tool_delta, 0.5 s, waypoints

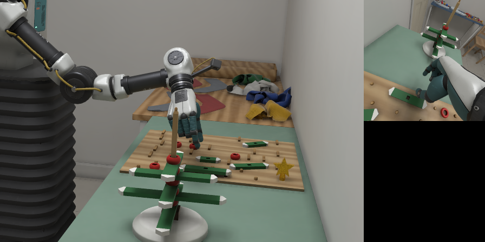R 63 400 1252, 33 94 -6, -17 0 -99, 24, tips 16 20 124, 15 74 125, 6 44 74, -9 40 66, -21 39 60. Base. Camera 513, 1 27 96, 100 -5 0

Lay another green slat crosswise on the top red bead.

R505483523501500499495t499502500i500497500m500500500r500500500l500500500 B500500500
